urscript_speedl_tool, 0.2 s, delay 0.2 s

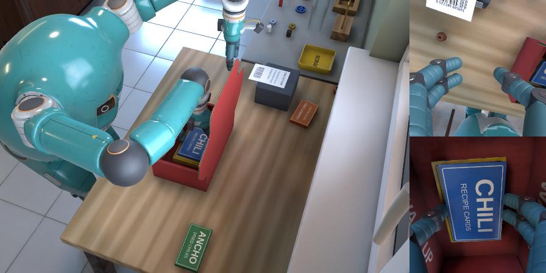R -21 966 761, 1 100 0, 93 -1 -36, 67, tips 0 -46 145, 12 39 147, -12 38 146. L 77 839 969, 0 100 0, -13 0 -99, 40, tips 0 29 146, 12 -28 147, -12 -28 147. Base. Camera 1000, 0 78 63, 100 0 0

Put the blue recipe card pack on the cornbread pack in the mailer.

speedl(in_tool([0.000, 0.000, 0.000, 0.00, 0.00, 0.00]), a=5) # right
rq_move(96) # right
set_thumb([0.000, -0.009, 0.000]) # right
set_index([0.000, 0.008, 0.000]) # right
set_middle([0.000, 0.008, 0.000]) # right
speedl(in_tool([0.000, 0.000, 0.000, 0.00, 0.00, 0.00]), a=5) # left
rq_move(174) # left
set_thumb([0.000, 0.000, 0.000]) # left
set_index([0.000, 0.000, 0.000]) # left
set_middle([0.000, 0.000, 0.000]) # left
set_base([0.000, 0.000, 0.00])
